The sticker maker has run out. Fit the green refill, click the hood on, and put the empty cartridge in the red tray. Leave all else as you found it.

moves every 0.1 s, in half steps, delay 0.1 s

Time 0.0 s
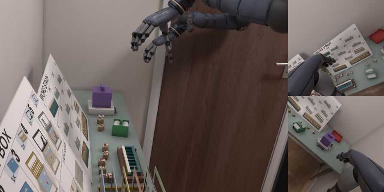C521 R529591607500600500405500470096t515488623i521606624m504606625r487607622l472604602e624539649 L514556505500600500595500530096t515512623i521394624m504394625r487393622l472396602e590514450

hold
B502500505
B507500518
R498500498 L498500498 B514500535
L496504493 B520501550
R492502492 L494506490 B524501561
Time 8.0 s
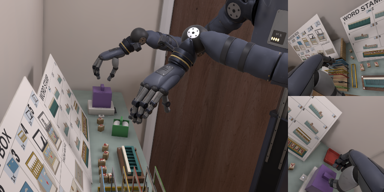C521 R472606569486599497403485480029t515525625i521569626m504569625r488570622l472572609e571572616 L517586443500600500578500563096t515512623i521394624m504394625r487393622l472396602e608544419

hold
hold
R500522502t500505500i500494500m500495500r500495500l500495500
R500544504
R500546502t500505500i500493500m500495500r500494500l501495500
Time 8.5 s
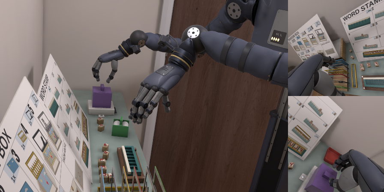C521 R471610570486599497403485480024t515527625i521566626m504567626r488567622l472569609e571572616 L517586443500600500578500563096t515512623i521394624m504394625r487393622l472396602e608544419

R500532500t500505500i500493500m500495500r500494500l501495500
R500516500t500504500i500494500m500495500r500494500l500495500
Rt500505500i500493500m500495500r500494500l500496500
Rt500505500i500498499m500494500r500494500l500496500
Rt500502499i500496498m500499499r500493500l500493500
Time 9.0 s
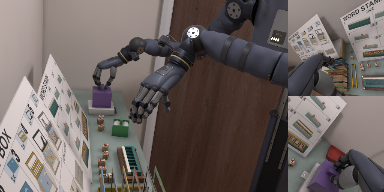C521 R471616570485599497403485480011t515533625i521559627m504560626r488558622l472562609e572575614 L517586443500600500578500563096t515512623i521394624m504394625r487393622l472396602e608544419

Rt501515494i499488495m500496497l500493500
Rt503529487i499481493m500492496
Rt505537481i498476490m501489495
hold
Ri497476489m501488495l500499500
R500492498
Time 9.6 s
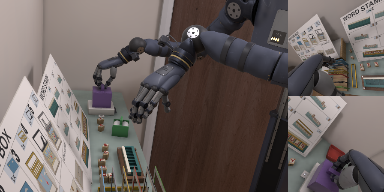C521 R471616570486599497403485481008t516536624i523558626m505559625r488552622l472554609e572575614 L517586443500600500578500563096t515512623i521394624m504394625r487393622l472396602e608544419

R500480498i497475488
R500458500
R502442500
R502434502
R498432504
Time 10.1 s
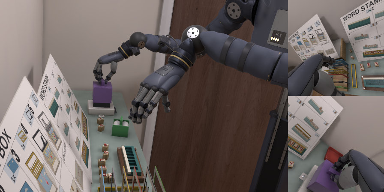C521 R471609570485599497403485480008t515536624i521558626m505559626r488552622l472553609e571572616 L517586443500600500578500563096t515512623i521394624m504394625r487393622l472396602e608544419

R489438525
R479452549
R470476574
R463500588e495474518
R459514594e495476514
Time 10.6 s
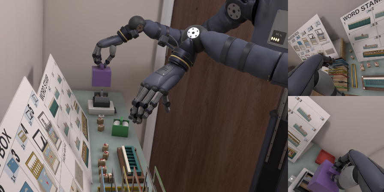C521 R467595580486599497403485480008t515536624i521558626m505559626r488552622l472553609e568566620 L517586443500600500578500563096t515512623i521394624m504394625r487393622l472396602e608544419

R461518592e490482509
R468530580e490490503
R476542563e490498499
R482550543e492504492
R489554527
